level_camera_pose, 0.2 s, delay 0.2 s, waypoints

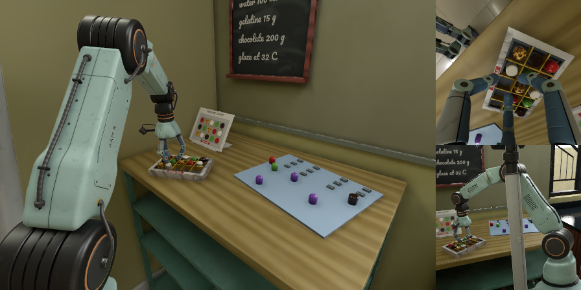R -197 376 795, 1 100 0, 41 -1 91, 39, tips 0 -27 147, 24 14 147, -24 14 147. Base. Camera 454, -1 39 92, 100 3 0
R451594449501600500541499591039t500500500i500500500m500500500 B500500500

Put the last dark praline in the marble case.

R473588440501600501549499587039i501500500m499500500
